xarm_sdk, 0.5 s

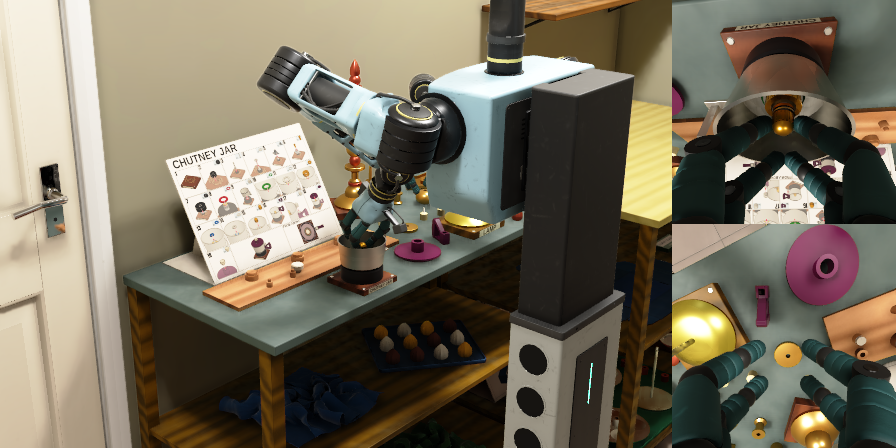R 452 -280 130, 0 0 -100, 38 92 0, 30, tips 18 -23 131, 19 23 131, -19 23 131, -19 -23 132. L 394 1 95, 50 -4 -87, 10 100 1, 16, tips 19 15 130, 19 -17 131, -19 -7 132, -19 8 131. Base. Camera -919 1446 887, 64 -67 -36, -73 -69 -1
right.set_servo_cartesian([451.6, -280.5, 129.8, 179.8, -0.1, 157.6])
right.set_gripper_position(228)
right.move_thumb(18.2, -23.2, 131.4)
right.move_index(18.6, 22.9, 131.5)
right.move_middle(-18.6, 22.9, 131.1)
right.move_ring(-18.6, -22.9, 131.5)
left.set_servo_cartesian([394.0, 1.2, 95.0, 179.2, 29.8, 174.0])
left.set_gripper_position(124)
left.move_thumb(19.1, 15.3, 130.2)
left.move_index(18.6, -17.1, 130.8)
left.move_middle(-18.6, -6.5, 131.5)
left.move_ring(-18.6, 8.1, 131.4)
base.move(0.0, 0.0, 0.0)

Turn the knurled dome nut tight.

right.set_servo_cartesian([451.3, -280.4, 129.8, 179.8, -0.1, 157.6])
right.move_thumb(18.2, -23.3, 131.4)
right.move_index(18.6, 23.0, 131.4)
right.move_middle(-18.6, 23.0, 131.0)
left.set_servo_cartesian([393.6, 9.0, 102.0, 179.3, 29.5, 208.7])
left.set_gripper_position(169)
left.move_thumb(19.1, 19.0, 131.2)
left.move_index(18.6, -19.3, 130.8)
left.move_middle(-18.6, -19.5, 131.5)
left.move_ring(-18.6, 19.1, 131.4)
